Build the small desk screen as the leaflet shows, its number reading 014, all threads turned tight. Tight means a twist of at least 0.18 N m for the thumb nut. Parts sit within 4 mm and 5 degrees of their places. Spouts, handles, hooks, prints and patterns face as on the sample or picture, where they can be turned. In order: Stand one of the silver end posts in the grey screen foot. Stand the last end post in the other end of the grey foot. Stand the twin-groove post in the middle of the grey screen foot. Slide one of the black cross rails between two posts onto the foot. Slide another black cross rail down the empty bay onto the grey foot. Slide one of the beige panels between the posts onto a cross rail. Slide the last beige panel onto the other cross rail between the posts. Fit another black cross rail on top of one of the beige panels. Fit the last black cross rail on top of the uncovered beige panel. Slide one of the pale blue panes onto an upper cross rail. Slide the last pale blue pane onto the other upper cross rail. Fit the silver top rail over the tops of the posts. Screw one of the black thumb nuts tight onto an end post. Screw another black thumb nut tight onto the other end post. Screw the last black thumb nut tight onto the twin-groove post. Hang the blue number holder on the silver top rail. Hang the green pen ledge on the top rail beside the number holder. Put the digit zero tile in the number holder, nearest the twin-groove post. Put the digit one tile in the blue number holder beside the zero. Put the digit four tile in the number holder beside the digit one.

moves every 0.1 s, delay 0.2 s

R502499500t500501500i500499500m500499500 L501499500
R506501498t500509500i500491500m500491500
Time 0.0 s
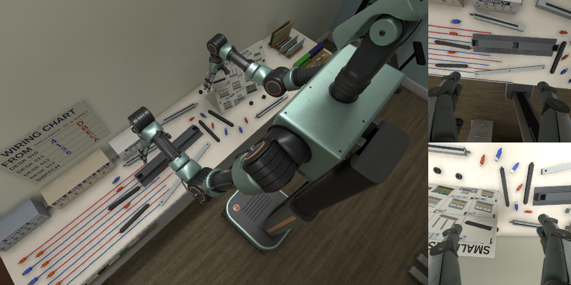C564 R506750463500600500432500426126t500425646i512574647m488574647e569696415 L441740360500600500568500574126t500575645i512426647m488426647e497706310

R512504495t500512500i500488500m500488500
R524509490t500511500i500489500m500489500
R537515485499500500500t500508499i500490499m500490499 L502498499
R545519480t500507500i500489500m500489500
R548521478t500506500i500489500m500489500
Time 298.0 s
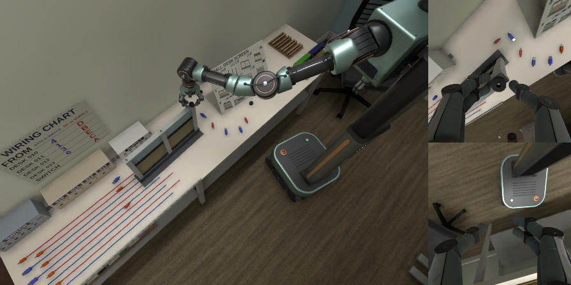C564 R725799488499600494412496453045t500469645i512530646m488530646e765708432 L475746424498600500599502515031t500525646i512477647m488476646e552681399

L501498501500442500500
L501499501500442500500
L501498500500443500500
L500498500500443500500
L500499500500442501500
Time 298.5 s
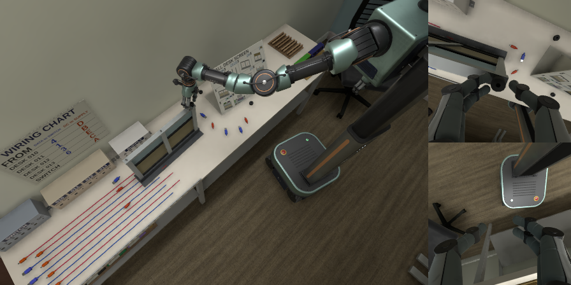C564 R725799489499600494412496453045t500469645i512530646m488530646e765708432 L475746424500600498537502593031t500525646i512477647m488476646e551682402

L501499500500443501500
L501498499500443500500
L500498499500442500500
L500498499500448500500t500495500i500505500m500505500
L501499499499468500500
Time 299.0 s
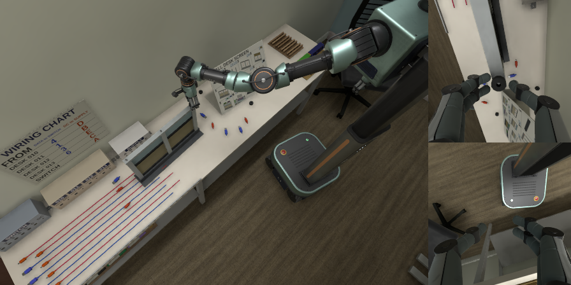C564 R725799488499600494412496453045t500469645i512530646m488530646e765708432 L475746424502600498439502579031t500525646i512477647m488476646e550681405

L501499500499486500500t500495500i500505500
L502499500500497500500t500499500i500501500m500501500
Lt500493497i500506498m500505498
Lt500486495i500511497m500510497
Lt500485494i500511496m500511496
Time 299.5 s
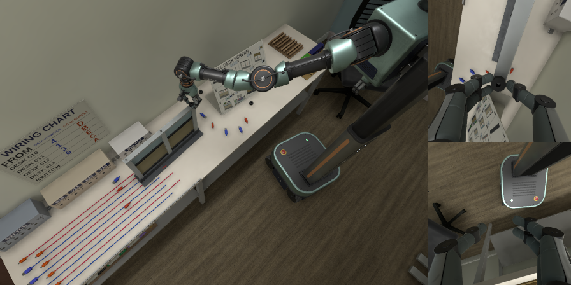C564 R725799489499600493412496453045t500469645i512530646m488530646e765708432 L474746424503600498413503549021t500520646i512481647m488481646e550681406

L502498500500507500500t500487495m500510497
L502498500500528500500t500489496i500509497m500509498
L502498500500547500500m500508498
L502498500500557500500t500490497i500508498m500507498
L502498500500558500500t500490496i500508497
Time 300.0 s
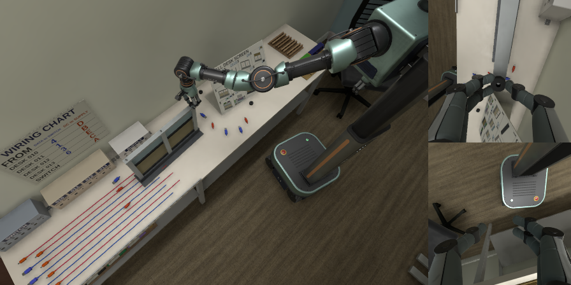C564 R725799489499600493412496453045t500469645i512530646m488530646e765708432 L474746424502600498428503569016t500517645i512484646m488483646e550681406

L502498500501557500500t500491497i500507498m500506498
L502498500501557500500t500492497i500506498m500505498
L502498499500558500500t500493497i500505498
L503498499500559501500m500504498
L503498499500557500500t500494498m500504499
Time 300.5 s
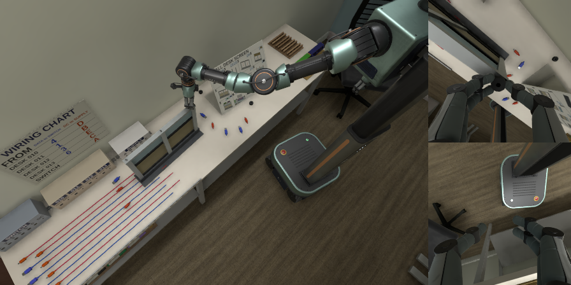C564 R725799488499600494412496453045t500469645i512530646m488530646e765708432 L475746424500600497523503597017t500517645i512484646m488483646e551682403

L502498499500557500500t500493498m500505499
L501498499500558500500t500492497i500507498m500506498
L502498499500558500500
L502498499500558499500m500507498
L502498499500557499500m500506498
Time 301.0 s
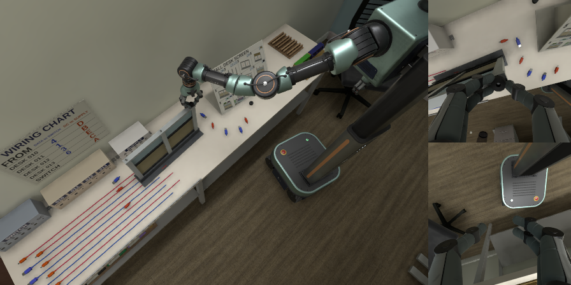C564 R725799488499600493412496453045t500469645i512530646m488530646e765708432 L475746424497600499596503529017t500517645i512483646m488483646e552681399

L501498499500557500500
L501498499500559500500i500506498
L501498499500559500500
L501498499500558500500t500493497
L501498499500557500500t500493498m500505499
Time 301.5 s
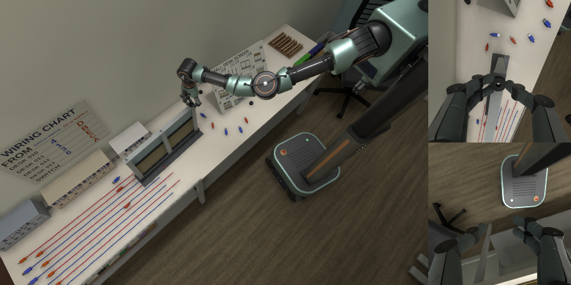C564 R725799488499600494412496453045t500469645i512530646m488530646e765708432 L475746424498600501573502432017t500517645i512484646m488483646e552681398

L501498500500555500500
L501498500500554500500
L501498500500555500500i500505498
L501498501500557500500t500494498m500504499
L500498501500558500500i500504499
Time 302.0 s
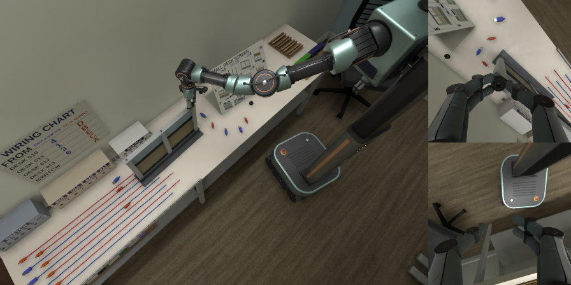C564 R725799488499600494412496453045t500469645i512530646m488530646e765708432 L475746423500600502482502402017t500517645i512484646m488483646e551681400

L501498501500559500500t500495498m500503499
L501498501500558500500
L501498500500559500500t500496499i500504499
L502498501500555500500t500497499i500503499m500502499
L502498500500536500500t500499500i500501500m500501500
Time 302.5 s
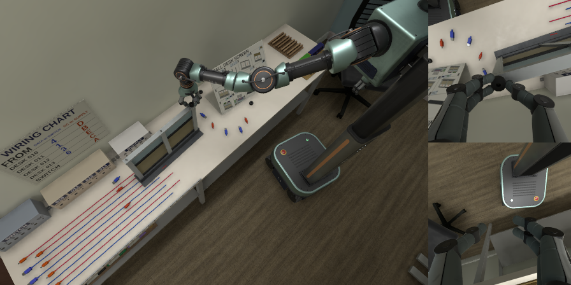C564 R725799488499600494412496453045t500469645i512530646m488530646e765708432 L474746424503600501406503466018t500518645i512483647m488483646e550680405

L501498500500517500500t500501500i500499500m500499500
Lt500502500i500498500m500498500
Lt500503500i500496500m500496500
L502499500500500501500t500504500i500495500m500495500
Lt500505500i500495500
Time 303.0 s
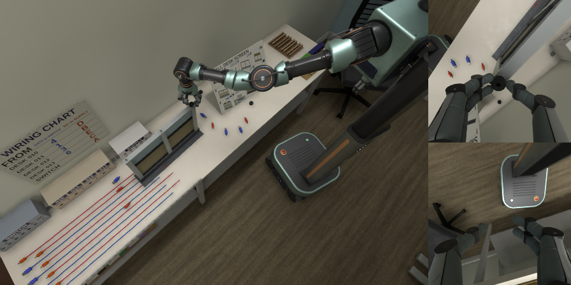C564 R725799489499600493412496453045t500469645i512530646m488530646e765708432 L474746424503600500401503510021t500520646i512481647m488481647e550680407

hold
L501498499500496500500
L501498499500477500500
L502499499500457500500
L502499498500446500500
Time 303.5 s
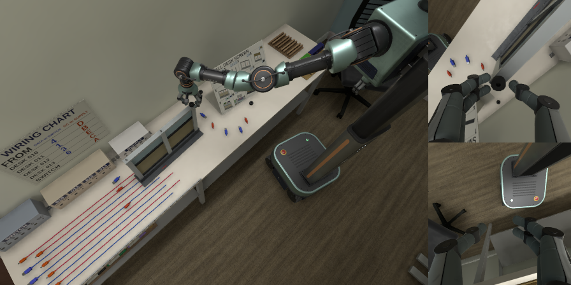C564 R725799488499600494412496453045t500469645i512530646m488530646e765708432 L474746424503600500400503504031t500525646i512476647m488477647e550680406

L502498498500443500500
L502498499500443500500
L503499500500444500500
L503499500500443500500
L502498499500443500500
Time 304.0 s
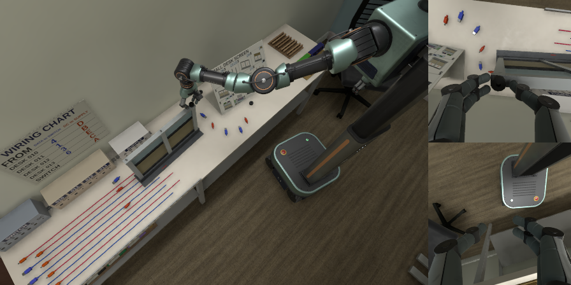C564 R725799488499600494412496453045t500469645i512530646m488530646e765708432 L474746423502600502440503420032t500525646i512476647m488477647e550680403

L502498499500444500500
L502498500500443500500
L503499500500443500500
L502499501500443501500
L502499500500444501500
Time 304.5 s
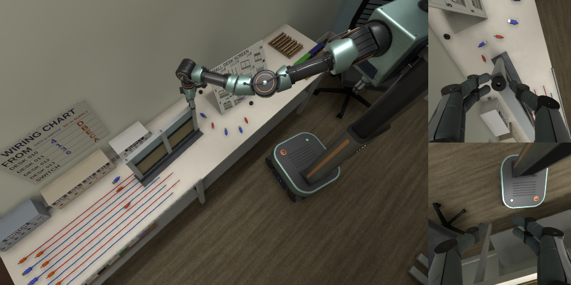C564 R725799488499600494412496453045t500469645i512530646m488530646e765708432 L475746423500600502537502407032t500525646i512476647m488477647e551681400

L502498501500444500500
L502498501500444500500
L502498501500443500500
L502499500500443500500
L501499501500444500500
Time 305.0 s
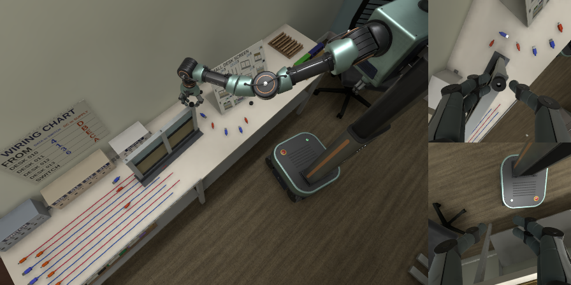C564 R725799488499600494412496453045t500469645i512530646m488530646e765708432 L475746424498600500598502483032t500525646i512476647m488477647e552681398

L501499501500443501500
L501498501500447501500t500495500i500505500m500504500
L501498500500465500500m500505500
L501499500500484500500t500494500i500506500m500505500
Lt500497499i500503499m500502499
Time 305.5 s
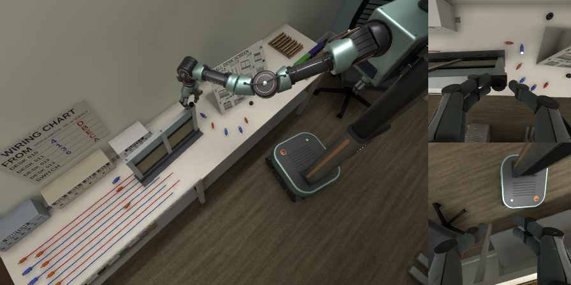C564 R725799488499600494412496453045t500469645i512530646m488530646e765708432 L475746424498600498570503571028t500523646i512478647m488478647e552682400

Lt500489496i500508497m500508497
Lt500497499i500502499m500502499
Lt500494498i500505499m500505499
L501498500500504500500t500490496i500508498m500508498
L502498500500523500500t500487495i500510497m500510497
L502498499500544500500
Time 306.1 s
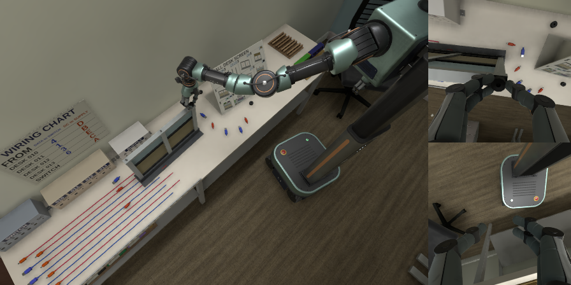C564 R725799488499600493412496453045t500469645i512530646m488530646e765708432 L475746424499600498565503576018t500517645i512483646m488483646e551682401

L502498498500555500500t500489496i500508497m500508497
L502498498501557500500t500490497i500507498m500507498
L502498499500557500500t500491497
L501498499500559500500t500492497i500506498m500506498
L501498499500558500500t500493497i500506498m500505498
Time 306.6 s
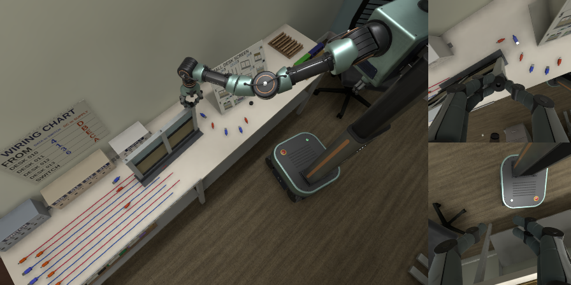C564 R725799488499600493412496453045t500469645i512530646m488530646e765708432 L475746424498600500599502515016t500517645i512484646m488484646e552681398

L501498499500557500500t500494498i500505499m500505499
L501498499500557500500t500495498i500504499m500504499
L500498499500556500500
L500498500500556500500m500504499
L501498500500556500500t500496499i500504499m500503499
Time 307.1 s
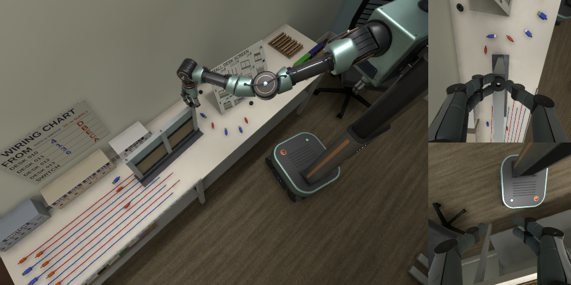C564 R725799488499600494412496453045t500469645i512530646m488530646e765708432 L475746423498600502563502422016t500517645i512484646m488483646e552681398

L501499500500555500500i500503499
L501498500500555500500
L501498500500556500500
L501499501500557500500t500496499m500502500
L501499501500557500500t500497499i500502499m500501500
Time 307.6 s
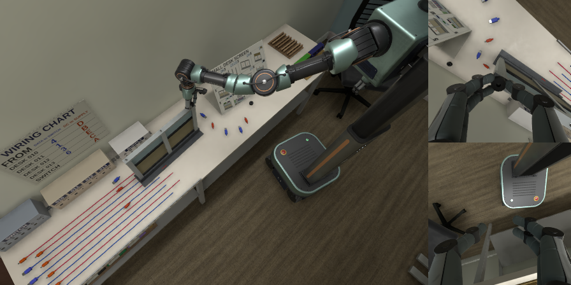C564 R725799488499600494412496453045t500469645i512530646m488530646e765708432 L475746423501600503478503403017t500517645i512483646m488483646e551681402

L501499501500557500500
L501499501500558500500i500504499
L501498501500558501500t500497499i500504499
L502498500500544501500t500499500i500501500
L503498499500522501500t500501500i500499500m500499500
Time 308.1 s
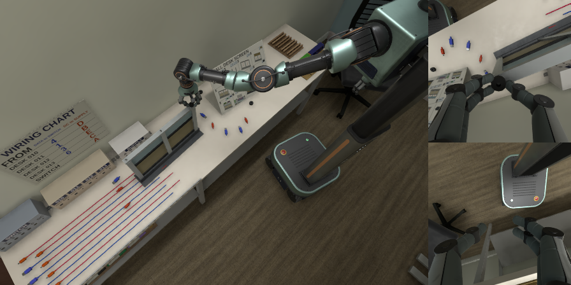C564 R725799489499600493412496453045t500469645i512530646m488530646e765708432 L474747424503600501403503478018t500518645i512482646m488484646e550680406

L502498499500507500500t500502500i500498500m500498500
Lt500503500i500497500m500497500
Lt500504500i500496500m500496500
L502499500t500505500i500496500m500495500
hold
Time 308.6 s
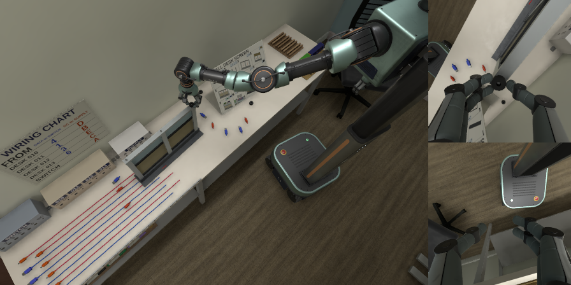C564 R725799488499600494412496453045t500469645i512530646m488530646e765708432 L474746424503600500402503519022t500520646i512480647m488482646e550681406

L501498499500499501500m500497500
L500498499500485500500
L500499499500465500500
L501499499500451500500
L502499498500447500500
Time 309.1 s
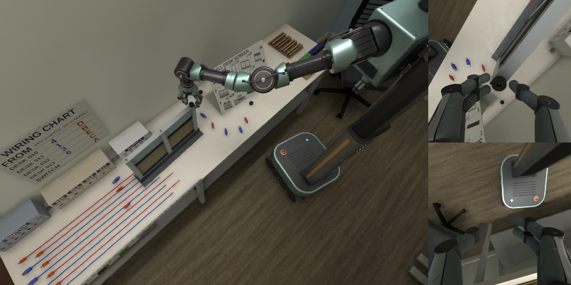C564 R725799488499600494412496453045t500469645i512530646m488530646e765708432 L474746424502600500401502511031t500525646i512476647m488477646e550681405

L503498498500446500500
L503498499500447500500
L503499499500446500500
L503499500500448500500
L502499500500446500500
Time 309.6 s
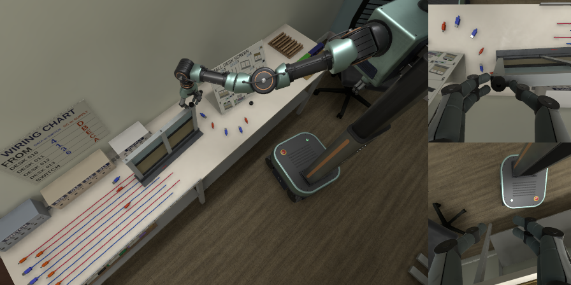C564 R725799488499600494412496453045t500469645i512530646m488530646e765708432 L475746423502600502432503427032t500525646i512476647m488477646e550681403

L502498500500446500500
L502498500500447500500
L503499500500447500500
L503499501500447501500
L502499501500447500500
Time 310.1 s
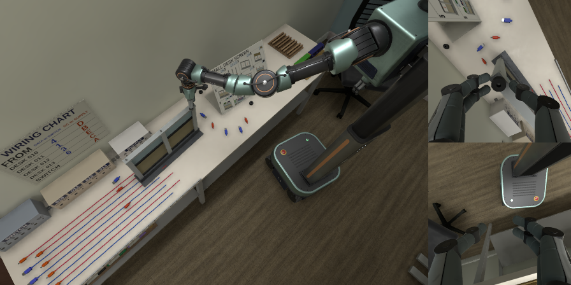C564 R725799488499600493412496453045t500469645i512530646m488530646e765708432 L475746423500600502520502402032t500525646i512476647m488477646e551681400

L501498501500447500500
L501499501500448500500t500498500i500503500m500501500
L502499501500462500500t500494500i500506500m500505500
L502499500500481500500
L501498500500493500500t500495500i500505500m500505500
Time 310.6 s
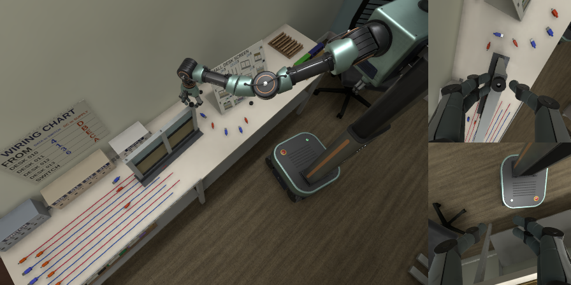C564 R725799488499600494412496453045t500469645i512530646m488530646e765708432 L475747424498600501592502460031t500525646i512476647m488477646e552681398

Lt500498499i500502499m500501500
Lt500493498i500506498m500504499
Lt500489496i500508497m500507498
L502499500500501501500t500488495i500509497m500508497
L502499499500512501500t500490496
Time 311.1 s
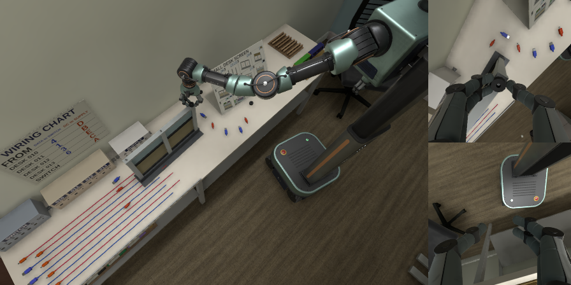C564 R725799488499600494412496453045t500469645i512530646m488530646e765708432 L475747424498600500597502478020t500519645i512482646m488481646e552681399

L502499499500526500500m500508497
L501499499500526500500t500482492i500515494m500515494
L501499500500514500500t500479490i500518493m500517494
L501498500500505500500t500475487i500520491m500519492
Lt500472485i500522490m500521491
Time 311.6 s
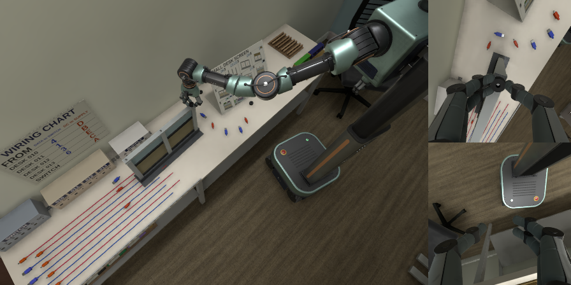C564 R725799488499600494412496453045t500469645i512530646m488530646e765708432 L475747424498600501588502453015t500516644i512484646m488484645e552681398

Lt500471483i500524489m500522490
hold
L502498500500501500500
L502498500500516500500t500472484m500523490
L502498500500536500500
L501498499500548500500
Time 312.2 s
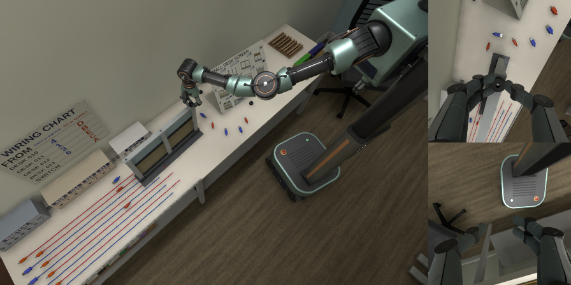C564 R725799488499600494412496453045t500469645i512530646m488530646e765708432 L475747424498600501586502449013t500515644i512485646m488484645e552681398

L501498499500550500500
L502498500500538500500
L502498501500519500500
hold
hold
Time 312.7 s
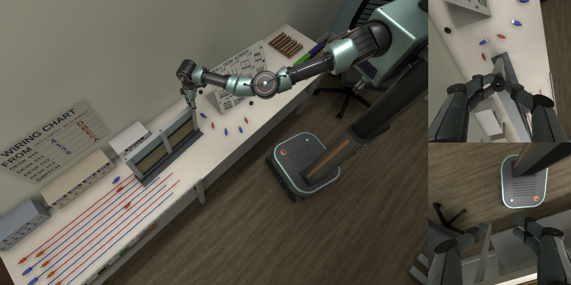C564 R725799488499600494412496453045t500469645i512530646m488530646e765708432 L475747423499600502532502405013t500515644i512484646m488485645e551681399

L503498501500500500500
L503497501500498500500t500478489i500520492m500516493
L502497501500497500500t500492497i500507498m500506498
L502497501500497500500t500501500i500499500m500499500
Lt500502500i500498500m500498500
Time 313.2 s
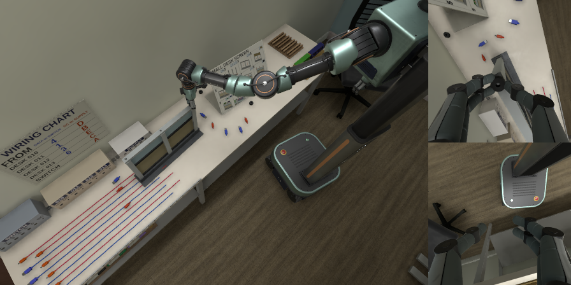C564 R725799488499600494412496453045t500469645i512530646m488530646e765708432 L475747423499600502530503405013t500515644i512484646m488485645e551681399

Lt500502500i500497500m500497500
Lt500503500i500496500m500496500
Lt500505500i500495500m500494500
Lt500506500i500496500m500494500
Lt500504500i500497500
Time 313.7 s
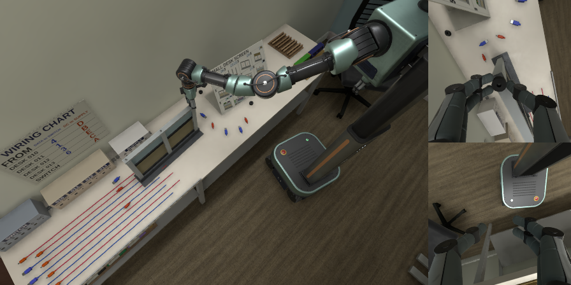C564 R725799488499600494412496453045t500469645i512530646m488530646e765708432 L475746424499600503533503405022t500520645i512481647m488482646e551681399

L502498499
L502494499m500500501
L501489500
L501483500
L501480500
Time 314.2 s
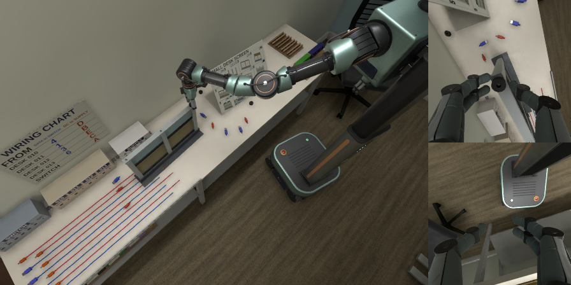C564 R725799488499600494412496453045t500469645i512530646m488530646e765708432 L475746423500600502532502405032t500525645i512477647m488476646e551680398

L502485500
L502492500
hold
L501498500
hold
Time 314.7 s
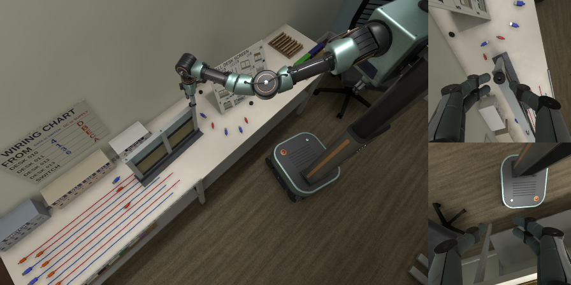C564 R725799488499600494412496453045t500469645i512530646m488530646e765708432 L475739424499600502532502405031t500525645i512477647m488476647e551678396

hold
L507498505500497500500t500504501i500495500m500495500
L513498512500494500500t500505501
L524501520500489500500
L535506526500484500500t500502500
L543515527500482500500
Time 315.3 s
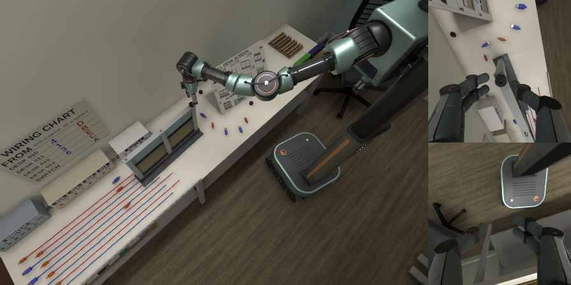C564 R725799488499600493412496453045t500469645i512530646m488530646e765708432 L477739426499600502536502407037t500528646i512473647m488473647e551677394

L546522524500481500500
L545528522500480499500
L544531521501479499500
L542532521501479500500
L543533522500479500500
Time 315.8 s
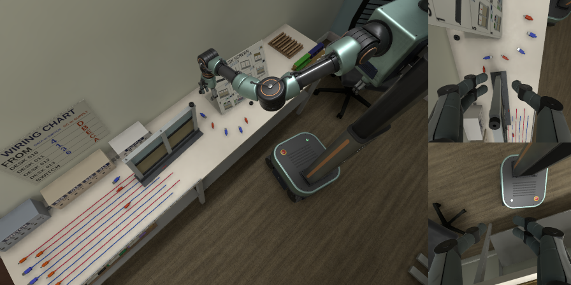C564 R725799488499600494412496453045t500469645i512530646m488530646e765708432 L498748439499600501564501423041t500530646i512472647m488472647e555676384

L542532522500480500500
L543532523500480500500
L543532523500480500500
L542532522500480500500
L541533522500480500500
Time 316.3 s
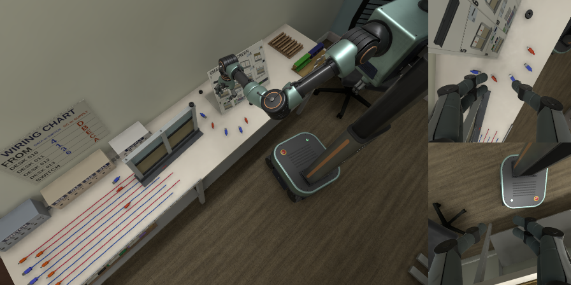C564 R725799488499600494412496453045t500469645i512530646m488530646e765708431 L520766451498600500587502451041t500530646i512472647m488472647e564694385

L540533523501480501500
L540533523501479501500
L540533522500479500500
L539533522500480500500
L539534523500481500500
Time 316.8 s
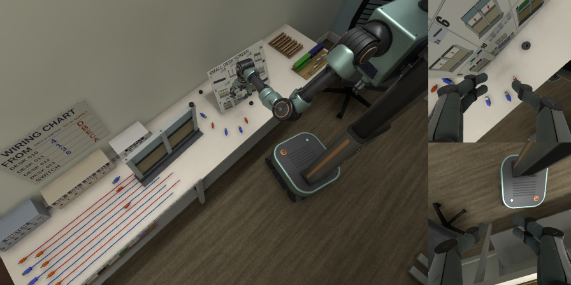C564 R725799488499600494412496453045t500469645i512530646m488530646e765708431 L538782462498600500598502482041t500530646i512472647m488472647e582715395

L534534521500483501500
L529535518500485500500
L518529511500491500500
L509523505500496500500
L503515501
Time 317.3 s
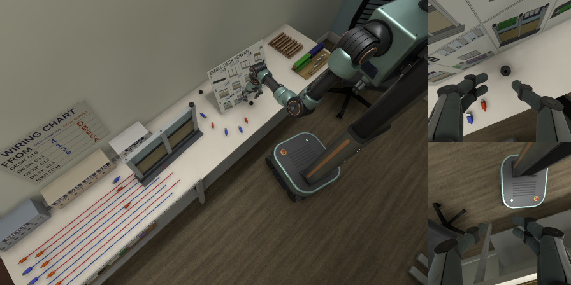C564 R725799489499600493412496453045t500469645i512530646m488530646e765708431 L559802474498600499598502519041t500530646i512472647m488472647e601727409

L501506499
hold
hold
L500499500
hold
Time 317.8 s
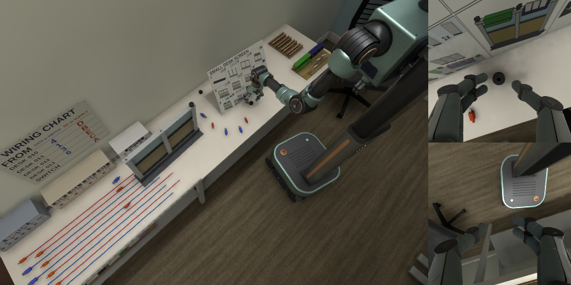C564 R725799489499600493412496453045t500469645i512530646m488530646e765708431 L561809476498600499597502523041t500530646i512472647m488472647e604728412

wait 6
L499500500
hold
hold
hold
L501502499t500497499i500502499m500502499
